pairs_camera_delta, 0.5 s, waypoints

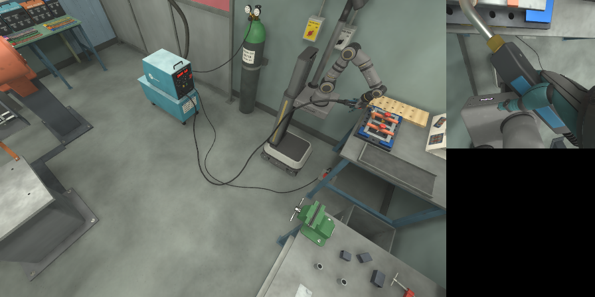R 965 -348 1404, -16 -42 89, -16 90 40, 49, tips 30 12 107, 21 111 91, 4 36 79. Base. Camera 1325, -2 -56 -83

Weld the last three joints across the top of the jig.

position x=-3 y=+2 z=-3 rotation rx=+0.1 ry=-2.5 rz=+1.7 grip=-15 thumb thumb_x=+1 thumb_y=+20 thumb_z=-1 index index_x=+0 index_y=-2 index_z=+2 middle middle_x=+0 middle_y=-8 middle_z=-11 | base forward=+0 left=+0 turn_left=+0.0
